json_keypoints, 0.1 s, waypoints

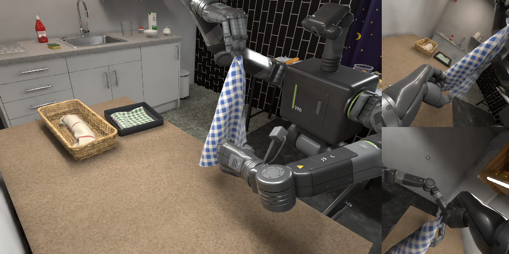R 508 33 460, -14 40 -90, -15 89 42, 0, tips 13 40 125, 21 48 125, 4 49 126, -13 47 122, -28 49 110. L 539 119 220, -71 -62 -33, -65 76 -3, 27, tips 15 -26 125, 21 -68 126, 4 -69 125, -12 -69 121, -28 -71 110. Base. Camera 937 552 603, -42 -76 -50, -88 47 4
{"right": {"points": [524.8, -15.6, 568.9, 509.1, 23.8, 456.2, 506.0, 41.7, 464.6], "thumb": [12.6, 39.8, 125.1], "index": [20.5, 48.5, 125.0], "middle": [4.2, 48.6, 126.2], "ring": [-12.7, 46.9, 121.7], "little": [-27.7, 48.9, 109.6]}, "left": {"points": [624.5, 193.3, 260.4, 523.8, 137.0, 219.7, 554.4, 101.0, 221.2], "thumb": [15.2, -25.9, 124.6], "index": [21.2, -67.9, 125.6], "middle": [4.1, -68.5, 125.0], "ring": [-12.5, -69.2, 121.5], "little": [-28.0, -71.0, 109.5]}, "base": [0.0, 0.0, 0.000]}

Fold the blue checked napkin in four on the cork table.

{"right": {"points": [522.2, -14.6, 569.1, 504.2, 23.7, 456.3, 500.2, 41.4, 464.8], "thumb": [16.9, 57.3, 119.0], "index": [19.6, 38.7, 121.8], "middle": [4.7, 42.7, 123.1], "ring": [-12.7, 47.1, 121.7], "little": [-27.7, 48.8, 109.6]}, "left": {"points": [619.5, 190.5, 259.3, 516.7, 137.1, 220.0, 546.3, 100.4, 220.7], "thumb": [15.3, -25.6, 124.6], "index": [21.2, -67.8, 125.6], "middle": [3.9, -67.9, 125.0], "ring": [-12.5, -68.8, 121.5], "little": [-27.9, -70.6, 109.5]}, "base": [0.0, 0.6, 0.000]}
